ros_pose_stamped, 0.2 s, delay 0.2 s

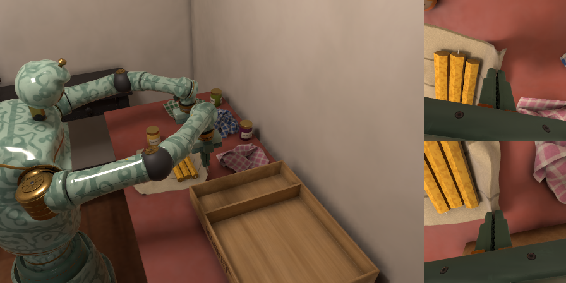R 629 -91 73, 1 -2 -100, 100 1 1, 2. L 629 102 74, 1 0 -100, 100 -1 1, 2. Base. Camera 308 -1020 906, 28 75 -60, 93 -36 -1
right_pose: {position: {x: 0.6290, y: -0.0906, z: 0.0728}, orientation: {x: 0.705, y: 0.709, z: -0.003, w: 0.008}}
right_gripper: {position: 0.0021}
left_pose: {position: {x: 0.6291, y: 0.1019, z: 0.0744}, orientation: {x: 0.709, y: 0.705, z: 0.002, w: 0.005}}
left_gripper: {position: 0.0020}
base: {forward: 0.0000, left: 0.0000, turn_left: 0.000}

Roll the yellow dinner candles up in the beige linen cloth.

right_pose: {position: {x: 0.5959, y: -0.0909, z: 0.0796}, orientation: {x: 0.706, y: 0.709, z: -0.005, w: 0.006}}
right_gripper: {position: 0.0025}
left_pose: {position: {x: 0.5958, y: 0.1015, z: 0.0813}, orientation: {x: 0.709, y: 0.705, z: -0.001, w: 0.003}}
left_gripper: {position: 0.0030}
base: {forward: 0.0002, left: 0.0000, turn_left: 0.000}
